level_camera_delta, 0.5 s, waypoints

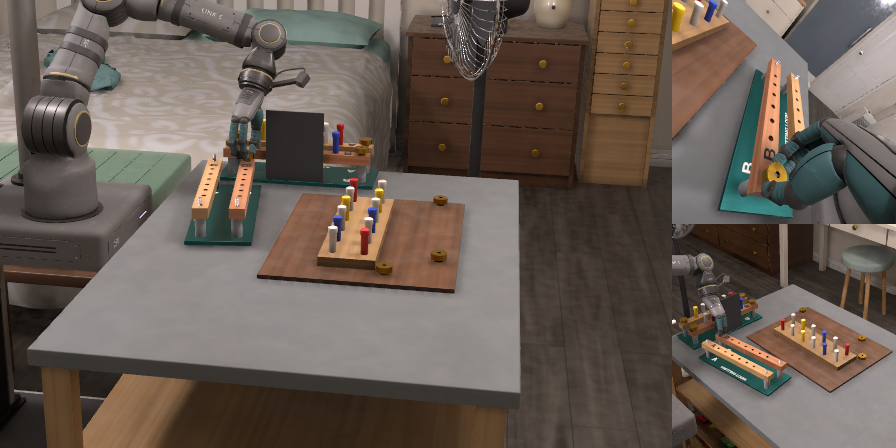R -150 581 1975, 1 100 -1, -45 -1 -89, 18, tips 12 23 105, 18 54 105, 3 54 105. Base. Camera 662, 1 34 94, 100 -2 0

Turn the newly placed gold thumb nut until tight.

R500499500501521500485t503518494i500494497m500496498 B500500500
